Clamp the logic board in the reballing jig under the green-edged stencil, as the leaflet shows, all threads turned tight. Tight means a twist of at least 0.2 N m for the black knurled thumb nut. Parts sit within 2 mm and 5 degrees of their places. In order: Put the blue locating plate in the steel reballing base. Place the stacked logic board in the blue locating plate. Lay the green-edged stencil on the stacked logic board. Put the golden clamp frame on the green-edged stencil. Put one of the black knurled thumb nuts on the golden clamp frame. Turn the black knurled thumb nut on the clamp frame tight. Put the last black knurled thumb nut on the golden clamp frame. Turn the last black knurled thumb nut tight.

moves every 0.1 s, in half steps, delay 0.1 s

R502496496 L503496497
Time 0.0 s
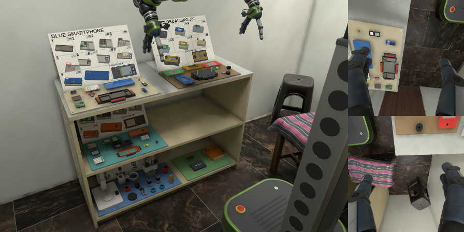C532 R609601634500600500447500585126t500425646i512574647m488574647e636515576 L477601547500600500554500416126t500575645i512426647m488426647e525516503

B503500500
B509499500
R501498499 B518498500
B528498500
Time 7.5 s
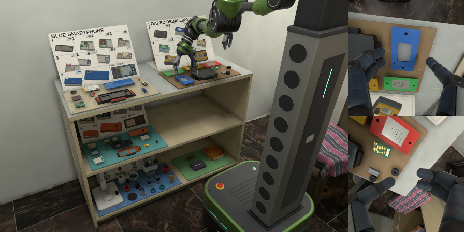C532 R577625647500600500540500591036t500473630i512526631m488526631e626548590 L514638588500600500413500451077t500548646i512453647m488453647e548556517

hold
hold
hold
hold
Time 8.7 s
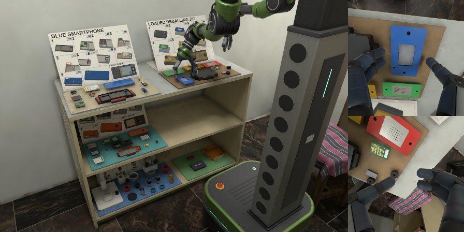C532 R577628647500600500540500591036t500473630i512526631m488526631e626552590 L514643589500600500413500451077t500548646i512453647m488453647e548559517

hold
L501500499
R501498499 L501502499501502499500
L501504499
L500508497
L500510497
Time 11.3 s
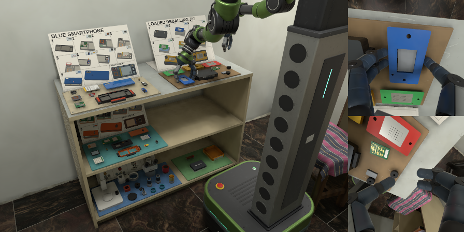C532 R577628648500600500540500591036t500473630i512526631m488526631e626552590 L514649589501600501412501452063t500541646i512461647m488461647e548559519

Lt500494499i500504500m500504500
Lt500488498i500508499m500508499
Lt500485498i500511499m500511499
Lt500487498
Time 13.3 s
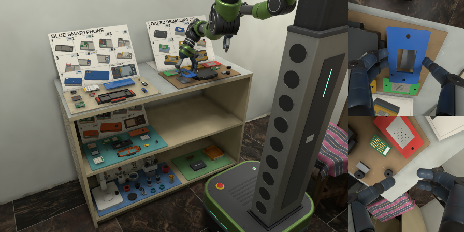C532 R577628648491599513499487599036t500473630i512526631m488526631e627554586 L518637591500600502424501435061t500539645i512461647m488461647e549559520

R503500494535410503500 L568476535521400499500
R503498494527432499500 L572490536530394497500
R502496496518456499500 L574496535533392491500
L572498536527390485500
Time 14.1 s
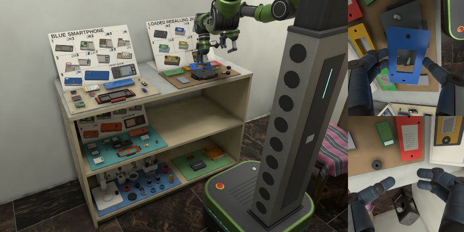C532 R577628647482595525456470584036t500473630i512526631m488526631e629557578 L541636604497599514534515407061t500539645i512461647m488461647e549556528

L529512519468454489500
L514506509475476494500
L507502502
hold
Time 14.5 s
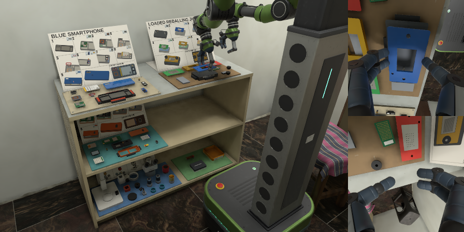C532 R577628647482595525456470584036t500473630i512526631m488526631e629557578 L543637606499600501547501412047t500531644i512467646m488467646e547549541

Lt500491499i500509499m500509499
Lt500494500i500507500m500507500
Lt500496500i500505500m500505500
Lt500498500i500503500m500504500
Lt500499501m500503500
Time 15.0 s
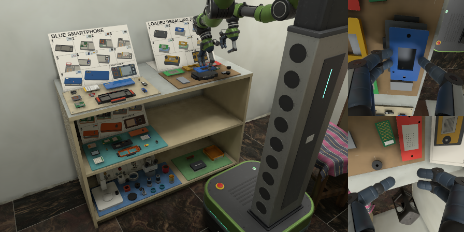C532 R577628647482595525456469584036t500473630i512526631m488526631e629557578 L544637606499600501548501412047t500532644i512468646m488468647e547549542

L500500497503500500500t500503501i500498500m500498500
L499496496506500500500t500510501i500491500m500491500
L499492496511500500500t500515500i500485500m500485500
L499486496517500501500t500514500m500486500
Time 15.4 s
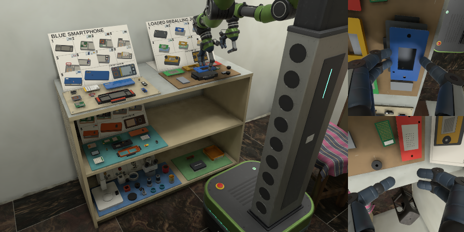C532 R577628647482595525456470584036t500473630i512526631m488526631e629557578 L544636606499600503548503412062t500540646i512461647m488461647e547550539

L500484494516500502500m500492500
L500486494513500502500
L502490496t500501500
hold
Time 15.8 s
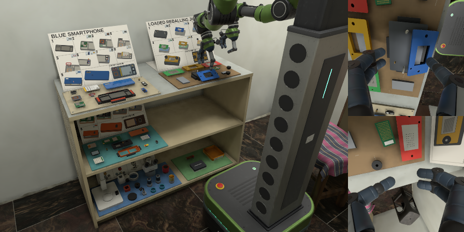C532 R577628647482595525456469584036t500473630i512526631m488526631e629557578 L544634606499599511548510413078t500548645i512454646m488453647e548554533

hold
hold
hold
hold
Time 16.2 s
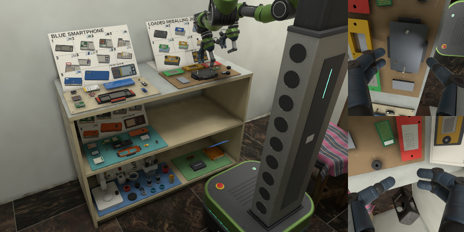C532 R577628647482595525456469584036t500473630i512526631m488526631e629557578 L544634606498599511548510413078t500548645i512454646m488453647e548554532

hold
hold
hold
hold
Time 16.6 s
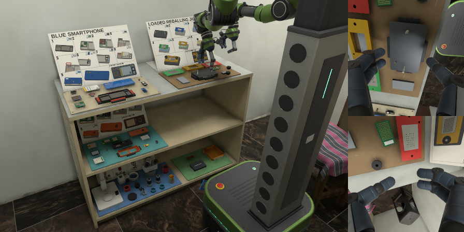C532 R577628647482595525456469584036t500473630i512526631m488526631e629557578 L544634606498599511548510413078t500548645i512454646m488453647e548554532

hold
hold
hold
hold
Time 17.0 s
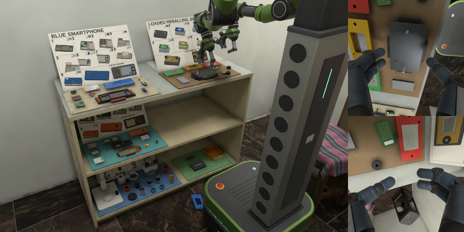C532 R577628647482595525456469584036t500473630i512526631m488526631e629557578 L544634606498599511548510413078t500548645i512454646m488453647e548554532

hold
hold
B499500500
B492500500
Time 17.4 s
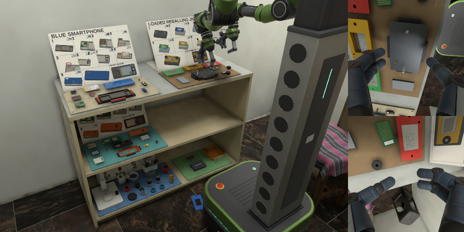C532 R577628647482595525456470584036t500473630i512526631m488526631e629557578 L544634606499599511548510413078t500548645i512454646m488453647e548554532

B479500500
R503496494 B464500500
B452500500
B445500500
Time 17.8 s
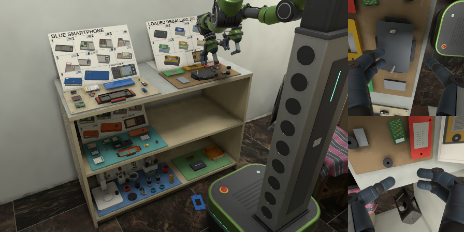C532 R585629636482595525456470584036t500473630i512526631m488526631e637558565 L551634594499599511548510413078t500548645i512454646m488453647e556554519

B443500500
B445500500
B452500501
B462500501
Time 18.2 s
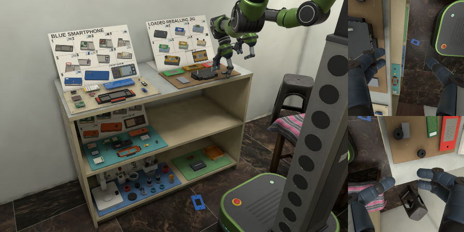C532 R598628614482595525456469584036t500473630i512526631m488526631e649557546 L565634573498599511548511413078t500548645i512454646m488453647e569554500

B476500500
L497502503 B490500499
hold
hold
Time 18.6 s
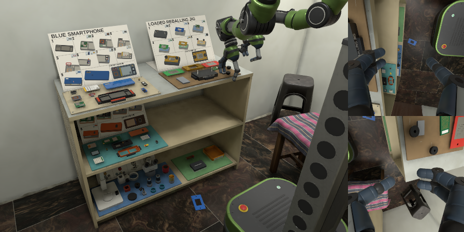C532 R602628609482595525456469584036t500473630i512526631m488526631e653557541 L568634568498599511548511413078t500548645i512454646m488453647e572554495

hold
hold
hold
hold
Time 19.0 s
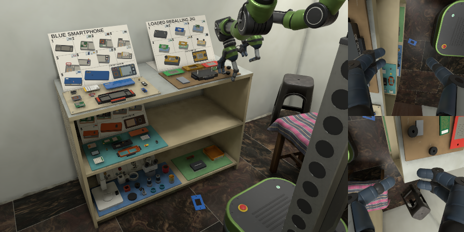C532 R601628610482595525456470584036t500473630i512526631m488526631e653557540 L567634568498599511548510413078t500548645i512454646m488453647e572554495

hold
hold
hold
hold
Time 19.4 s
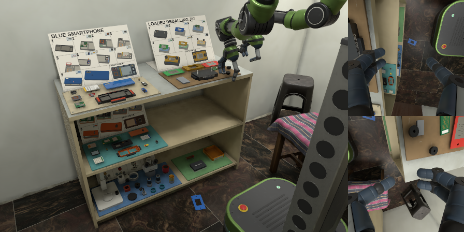C532 R601629610482595525456470584036t500473630i512526631m488526631e653557540 L567634569499599511548510413078t500548645i512454646m488453647e572554495

hold
hold
hold
Lt500501500i500498500m500498500
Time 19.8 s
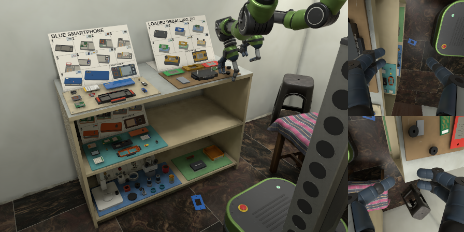C532 R601628610482595525456469584036t500473630i512526631m488526631e653557540 L568634568498599511548510413078t500548645i512453646m488453647e572554495

Lt500508502i500492502m500492502
Lt500518502i500482502m500483502
Lt500520501i500478501m500481501
Lt500518498i500483499m500482498
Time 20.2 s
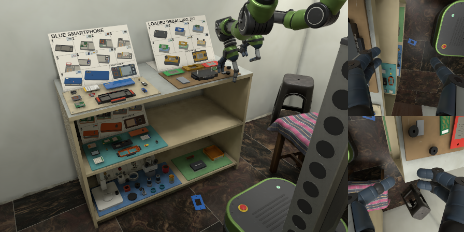C532 R601628610482595525456470584036t500473630i512526631m488526631e653557540 L567634568498599511548510413111t500564648i512436648m488437649e572554495

Li500490498m500489498
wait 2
Lt500501500
Rt500498502i500502502m500502502
Rt500487510i500512510m500512510
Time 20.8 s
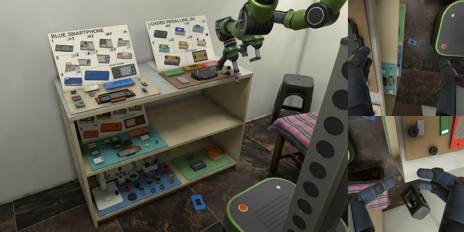C532 R601628610482595525456470584037t500472630i512527631m488527631e653557540 L567634568498599511548510413126t500575645i512427647m488426647e572554495

Rt500470516i500529516m500529516
Rt500461513i500536513m500536513
Rt500467506i500530506m500530506
hold
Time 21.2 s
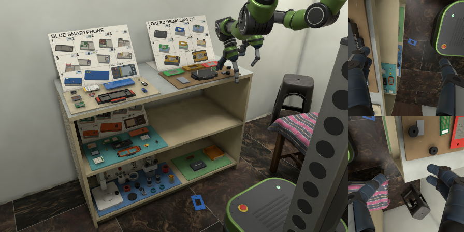C532 R601628610482595525456469584104t500438646i512559647m488559647e653557540 L567634568498599511548510413126t500575645i512426647m488426647e572554495

Rt500492499i500510499m500510499
hold
hold
Rt500508500i500491500m500491500 Lt500492500i500509500m500508500
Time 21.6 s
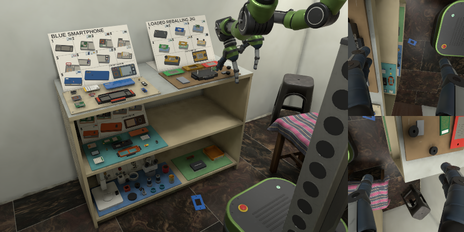C532 R601628610482595525456469584126t500426646i512573647m488573647e653557540 L567634568498599511548510413126t500575646i512427647m488427647e572554495

Rt500511500i500488500m500488500 L497500497503504500500t500488500i500512500m500512500
Rt500511500i500489500m500489500 L492504494507510502500t500489500i500511500m500511500
Rt500510499i500489499m500489499 L486508491511518503500t500489499i500511499m500510499
R499498496t500510500i500489500m500489500 L479512487515530505500t500489500i500511500m500510500
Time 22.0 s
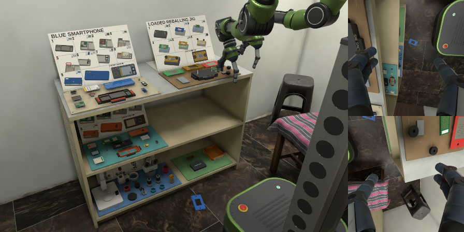C532 R601628610482595525456470584100t500440646i512557647m488557647e653557540 L566635568498599515542514410100t500559646i512443647m488442647e572555493

R497500491499502501500t500511500i500490500m500490500 L474514484520540506500t500489500i500511500m500511500
R496504481493506504500t500504500i500495500m500495500 L470516479520550506500t500488500i500512499m500511500
R493510469487512507500t500504500i500497500m500497500 L465518478521554508500t500489496i500512495m500511497
R489516453480518511500t500503500i500497500m500497500 L465518475518558510500t500489492i500512490m500511493
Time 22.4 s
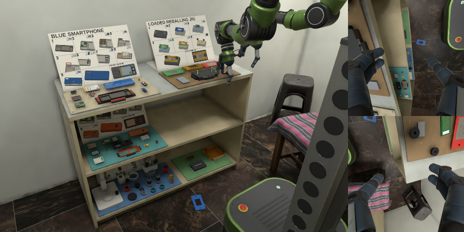C532 R601629607481596522459471587086t500447646i512550647m488550647e653557540 L562637566500597525520524405075t500547645i512456645m488454646e573557486

R485520440473526515500t500513500i500490500m500490500 L464520473515560510500t500493494i500506493
R481524430467530517500t500502500i500497500m500497500 L464518473514562512500t500494493i500503494m500505493
R478524424464534517500i500502500m500502500 L466518472509564513500t500498500i500501500m500501500
R479524421461534514500 L467518471505566514500t500494499i500504499m500504500
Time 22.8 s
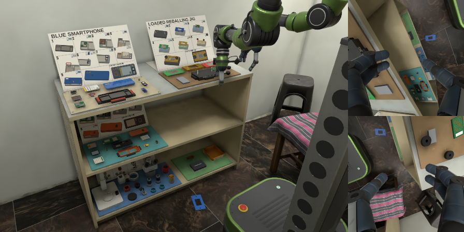C532 R598633597476596510475484595076t500453646i512546647m488546647e655558538 L556641562505595532485532407058t500538637i512463637m488463639e573560479

R479522419458536514500 L466516469502566514500t500498500i500502500m500501500
R480522420457536513500 L466516469500566514500t500494498i500504499m500505498
R480520420456536511500 L464516468495568515500t500492496i500506498m500507497
R480518420454536510500 L466516466491568517500t500491497i500507498m500507498
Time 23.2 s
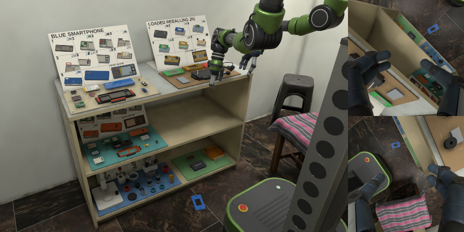C532 R594637584470595493496506600081t500451646i512549647m488549647e656559536 L550644557509595529449530419047t500532636i512468636m488467638e574561474

R480516420453538508500 L464516468490570518500t500506499i500496500m500497498
R481516422453538508500 L463516466485570519500m500494499
R483516423452538507500 L464516465482568519500
R481514427452536504500 L464514465478566521500
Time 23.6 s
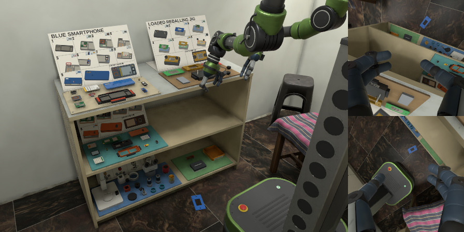C532 R591640570462589476516532593081t500451646i512549647m488549647e658560535 L544646552509598518419518444055t500537635i512465636m488465636e574561472

R482512432453534503500 L466512466477562519500
R485510440459528503500 L470508471478554518500
R489508450467524503500 L475506477483544514500
R493504466477516502500 L484504482487530509500
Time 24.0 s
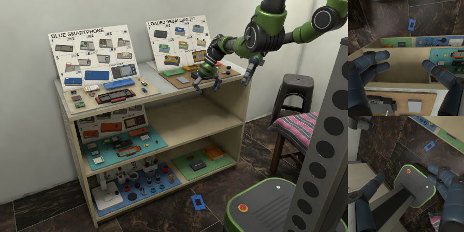C532 R588642559456581461531554578081t500451646i512549647m488549647e658560534 L539648546503600503404504473057t500538635i512464636m488464636e574562471

R496502479487510501500 L490502490493518507500
L496500493
hold
hold
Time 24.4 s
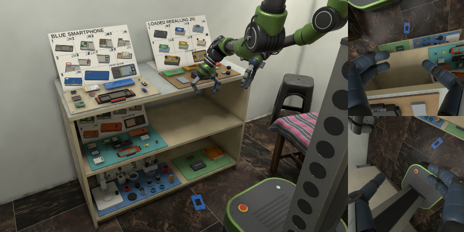C532 R587642558454579459533558575081t500451646i512549647m488549647e659560533 L538649545501600500402501479057t500538635i512464636m488464636e574562470

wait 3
R501498499
hold
hold
L501502499
R500504497e499506501 L501506499e498506504
R500512497e499514501 L501514499e500514503
R500522497e499524501 L500522500e500524503
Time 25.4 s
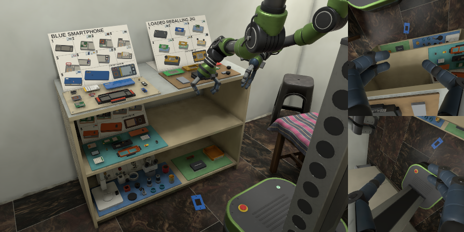C532 R587642557454579459533558575081t500451646i512549647m488549647e659561533 L538649545501600500402501479057t500538635i512464636m488464636e574562470

R501532499e499534501 L500530500e500534503
R501540499e499542501 L500540500e500542503
R501548499e498548504 L501548499e500548503
R501556499e494550508 L501556499e498552504
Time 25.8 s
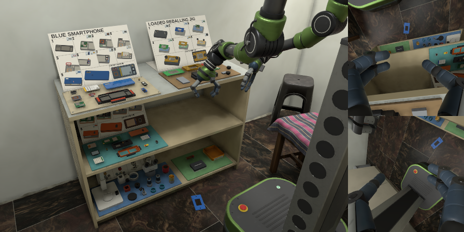C532 R587649557454579459533558575081t500451646i512549647m488549647e659567533 L538656545501600500402501479057t500538635i512464636m488464636e574568471

R501562499e494550511 L500562497e498552507
R501562499e494550511 L500562497e498552507
R501558499e496550507 L500556497e498552504
R499552499500500500500e497552506 L501552499e500552503
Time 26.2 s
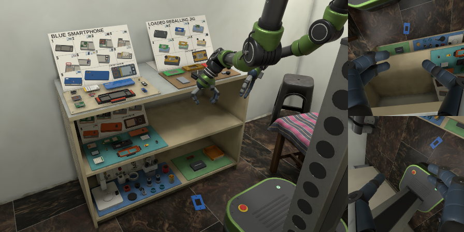C532 R587659557454579459533558575081t500451646i512549647m488549647e658575534 L538666545501600500402501479057t500538635i512464636m488464636e574577471

R500552497e497552503 L500552500e500554503
R500550497e499554501 L501550499e499554501
R501552499e499554501 L500552500e500554503
R501554499e497554503 L501554499e500554503
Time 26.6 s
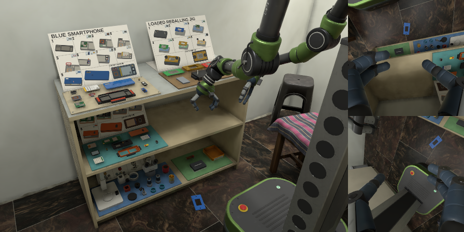C532 R587667557454579459533558575081t500451646i512549647m488549647e658584534 L538674545501600500402501479057t500538635i512464636m488464636e574586471

R501552499e499554501 L501554499e500554503
R500550500e499554501 L501550499e499554501
R500550500e500554500 L499550499e500554500
R501554499e497554503 L500552497e499554501
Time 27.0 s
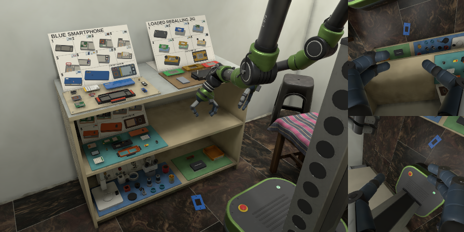C532 R587675557454579459533558575081t500451646i512549647m488549647e658593534 L538682545501600500402501479057t500538635i512464636m488464636e574594471

R501554499e497554503 L500554497e500554503
R501554499e499554501 L501554499e500554503
R500552500e499554501 L500552500e500554503
R499552499e500554500 L500550500e500554503
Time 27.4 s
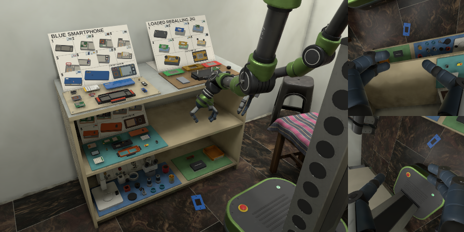C532 R587685557454579459533558575081t500451646i512549647m488549647e658601535 L538692545501600500402501479057t500538635i512464636m488464636e574603471

R500554497e497554503 L500554500e500554503
R500554497e499554501 L501554499e500554503
R501552499e499554501 L501554499e499554501
R500550500e500554500 L501550499e500554500
